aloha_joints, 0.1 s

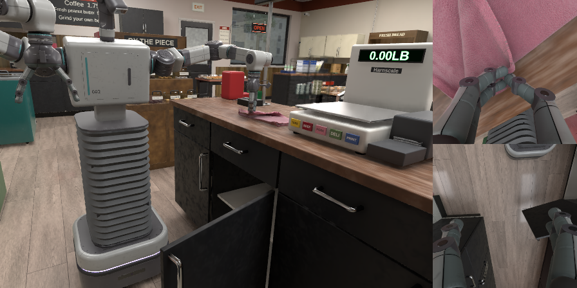R joints 144 57 -122 106 -68 90 132, 489 -251 1059, 0 0 -100, 0 100 0, 126, tips 0 -75 146, 12 74 147, -12 74 147. L joints 61 111 -57 101 -78 83 -50, 384 597 954, -1 0 -100, 73 -69 0, 0, tips 0 8 146, 12 -3 147, -12 -4 147. Torso joints 197. Camera 1464 -238 1185, -82 49 -30, 50 86 3
[1.063, 1.931, -0.994, 1.757, -1.364, 1.451, -0.874, 0.00, 0.000, 0.008, 0.146, 0.012, -0.003, 0.147, -0.012, -0.004, 0.147, 2.509, 0.997, -2.128, 1.847, -1.178, 1.567, 2.309, 1.00, 0.000, -0.075, 0.146, 0.012, 0.074, 0.147, -0.012, 0.074, 0.147, 0.197]

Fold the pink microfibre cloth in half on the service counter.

[1.099, 1.938, -1.015, 1.846, -1.369, 1.446, -0.844, 0.00, 0.000, -0.026, 0.123, 0.012, 0.024, 0.130, -0.012, 0.023, 0.131, 2.507, 0.996, -2.129, 1.848, -1.179, 1.564, 2.309, 1.00, 0.000, -0.075, 0.146, 0.012, 0.074, 0.147, -0.012, 0.074, 0.147, 0.198]
